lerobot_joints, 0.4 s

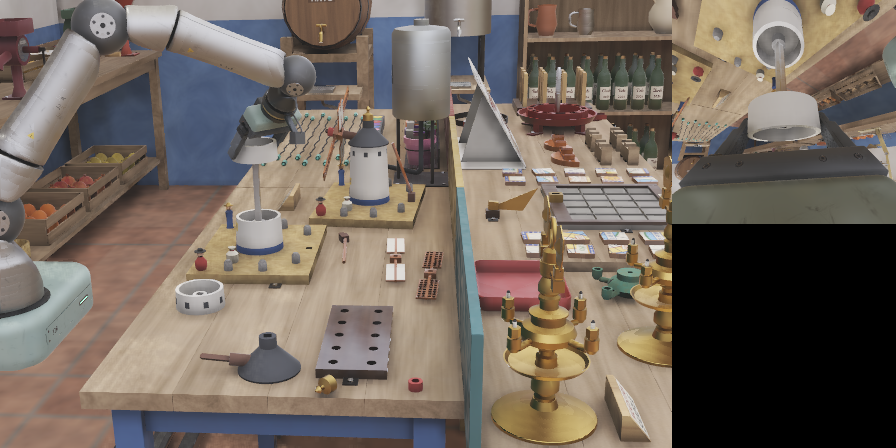R joints -34 31 -11 84 45 88 57, 441 359 237, -49 48 -73, -70 -71 0, 91. Torso joints 452. Base. Camera 795 -1416 647, -10 95 -31, 99 10 -3
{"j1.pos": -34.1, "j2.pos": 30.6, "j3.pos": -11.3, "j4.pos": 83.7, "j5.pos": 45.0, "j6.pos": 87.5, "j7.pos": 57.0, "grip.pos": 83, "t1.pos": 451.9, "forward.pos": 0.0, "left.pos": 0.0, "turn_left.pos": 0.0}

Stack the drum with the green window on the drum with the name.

{"j1.pos": -34.1, "j2.pos": 30.9, "j3.pos": -11.2, "j4.pos": 84.3, "j5.pos": 45.0, "j6.pos": 86.8, "j7.pos": 56.5, "grip.pos": 74, "t1.pos": 452.0, "forward.pos": -0.1, "left.pos": 0.0, "turn_left.pos": 0.0}
